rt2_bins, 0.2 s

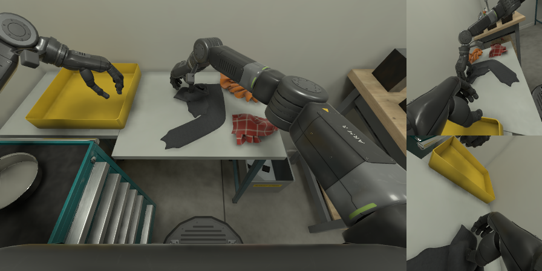R 633 83 44, 14 -3 -99, 38 92 2, 40, tips 15 19 124, 21 74 125, 4 74 125, -12 75 122, -27 77 109. L 490 289 152, -11 -16 -98, -49 87 -8, 24, tips 15 -27 125, 21 -66 126, 4 -67 126, -12 -67 121, -27 -69 109. Base. Head 0 55. Camera 74 3 528, 56 0 -83, 0 -100 0

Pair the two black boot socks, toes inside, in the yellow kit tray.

0 126 127 117 125 129 128 149 128 128 128 128 128 128 128 128 128 128 128 128 128 128 128 128 128 128 128 128 128 191 128 128 128 128 128 128 128 128 128 128 128 128 128 128 128 128 128 128 128 128
